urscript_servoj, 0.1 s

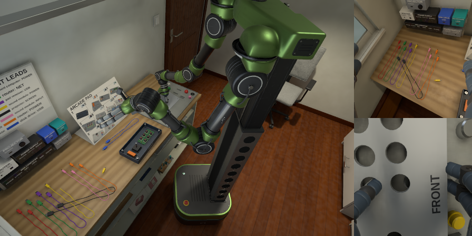R joints 48 15 50 5 -95 -21, 387 -480 31, 32 9 -94, 81 -55 22, 74, tips 0 -45 145, 12 46 146, -12 45 146. L joints 0 8 133 34 -98 69, 598 165 522, 85 5 -53, -16 -93 -34, 126, tips 0 75 145, 12 -75 147, -12 -74 146. Torso joints 825. Base. Camera 372 811 1184, -8 -69 -72, -100 4 7
servoj([0.8322, 0.2649, 0.8745, 0.0864, -1.6566, -0.3696]) # right
rq_move(106) # right
set_thumb([0.000, -0.045, 0.145]) # right
set_index([0.012, 0.046, 0.146]) # right
set_middle([-0.012, 0.045, 0.146]) # right
servoj([-0.0009, 0.1452, 2.3171, 0.5989, -1.7071, 1.2003]) # left
rq_move(0) # left
set_thumb([0.000, 0.075, 0.145]) # left
set_index([0.012, -0.075, 0.147]) # left
set_middle([-0.012, -0.074, 0.146]) # left
set_torso([0.825])
set_base([0.000, 0.000, 0.0000])

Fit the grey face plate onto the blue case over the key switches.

servoj([0.8309, 0.2583, 0.8912, 0.0868, -1.6639, -0.3679]) # right
rq_move(135) # right
set_thumb([0.000, -0.016, 0.139]) # right
set_index([0.012, 0.021, 0.143]) # right
set_middle([-0.012, 0.022, 0.144]) # right
set_index([0.012, -0.074, 0.147]) # left
set_base([0.000, 0.000, 0.0005])
